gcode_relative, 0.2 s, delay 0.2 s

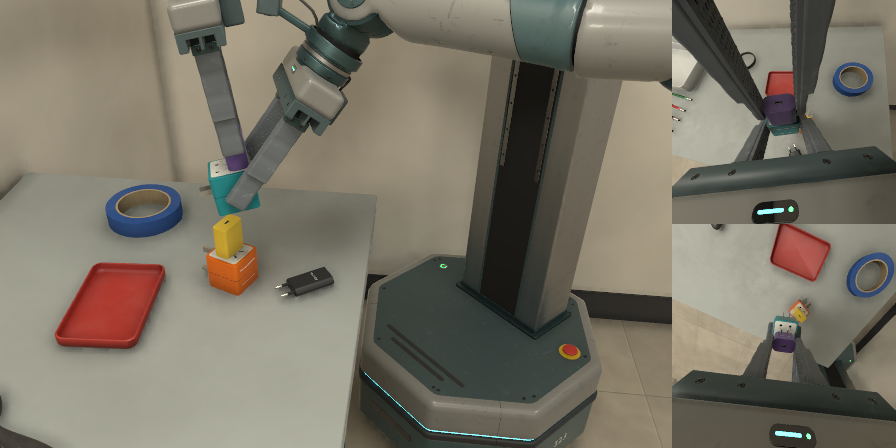R 700 142 233, -10 13 -99, -47 -88 -7, 39. L 699 148 169, 56 -23 -80, -46 -88 -7, 50. Camera 1036 767 588, -51 -65 -56, -79 61 0

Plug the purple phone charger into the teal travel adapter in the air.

T1 G91 G1 X0.3 Y-0.7 Z5.3 A0.0 B0.0 C0.0 S29.0
T2 G91 G1 X-0.2 Y-0.2 Z-3.7 A-0.1 B0.2 C0.1 S39.3
